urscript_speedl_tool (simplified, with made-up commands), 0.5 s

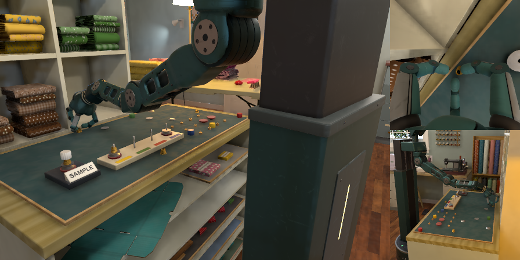R -484 335 1050, -44 87 24, 76 50 -42, 26, tips 0 -22 136, 18 11 137, -18 11 137. Base. Camera 1145, 0 32 95, 100 1 0

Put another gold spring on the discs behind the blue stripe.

speedl(in_tool([-0.001, 0.014, 0.023, 0.00, 0.00, 0.00]), a=5)
rq_move(239)
set_thumb([0.000, 0.018, 0.000])
set_index([-0.017, -0.010, 0.000])
set_middle([0.013, -0.009, 0.000])
set_base([0.000, 0.000, 0.000])
